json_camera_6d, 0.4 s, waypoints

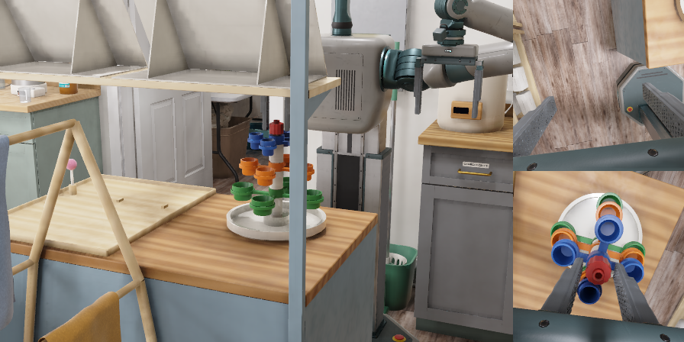R 51 -115 1796, 0 97 25, 96 7 -26, 46. L 475 -150 1784, 0 97 26, -91 -10 40, 128. Base. Camera 618, 0 -97 -26
{"right": {"position": [0.051, -0.115, 1.796], "rotation": [0.271, -0.241, 0.932, 0.963, 0.070, -0.261], "gripper": 0.046}, "left": {"position": [0.475, -0.150, 1.784], "rotation": [-0.417, 0.237, -0.877, -0.909, -0.104, 0.404], "gripper": 0.128}, "base": [0.000, 0.000, 0.000]}

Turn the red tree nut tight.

{"right": {"position": [0.051, -0.115, 1.797], "rotation": [0.274, -0.243, 0.930, 0.962, 0.073, -0.264], "gripper": 0.025}, "left": {"position": [0.475, -0.150, 1.784], "rotation": [-0.417, 0.238, -0.877, -0.909, -0.103, 0.404], "gripper": 0.128}, "base": [0.000, 0.000, 0.000]}
